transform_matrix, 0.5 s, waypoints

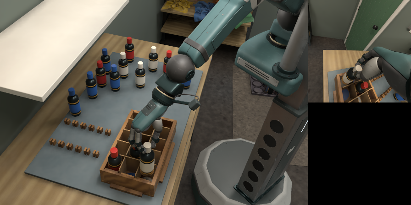R 3 719 1015, -19 5 -98, 20 98 2, 16, tips 15 32 124, 22 63 125, 4 63 125. Base. Camera -409 1058 1690, 55 -47 -69, -62 -78 4
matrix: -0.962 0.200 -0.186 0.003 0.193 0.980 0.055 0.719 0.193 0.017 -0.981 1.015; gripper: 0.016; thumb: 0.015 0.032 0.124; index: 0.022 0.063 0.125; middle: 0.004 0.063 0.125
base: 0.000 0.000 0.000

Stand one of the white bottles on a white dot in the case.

matrix: -0.963 0.198 -0.181 0.004 0.191 0.980 0.056 0.718 0.188 0.020 -0.982 0.954; gripper: 0.002; thumb: 0.016 0.041 0.122; index: 0.021 0.057 0.124; middle: 0.004 0.061 0.125
